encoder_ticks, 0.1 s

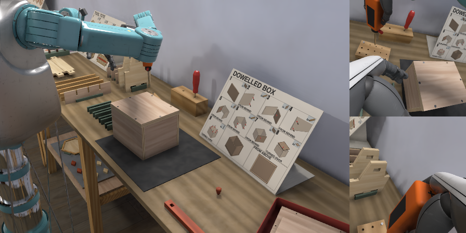R joints 71 40 -69 80 56 -56 41, 621 -224 240, 3 18 -98, 100 3 4, 33, tips -3 22 121, 22 67 124, 5 73 127. L joints 70 9 -75 90 81 -59 79, 372 -163 287, -62 -58 -52, -78 37 51, 96, tips 16 13 123, 21 -104 125, 4 -106 126. Torso joints 458. Base. Camera -672 -934 739, 80 35 -48, 41 -91 1
2852,2508,1267,2953,2689,1407,2520,33,-3,22,121,22,67,124,5,73,127,2848,2150,1198,3072,2970,1372,2947,96,16,13,123,21,-104,125,4,-106,126,458,0,0,2048

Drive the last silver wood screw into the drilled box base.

2862,2434,1256,2866,2598,1386,2636,18,8,56,111,21,52,118,5,52,119,2848,2151,1198,3072,2970,1372,2947,96,15,13,123,21,-106,125,4,-107,126,459,0,0,2048
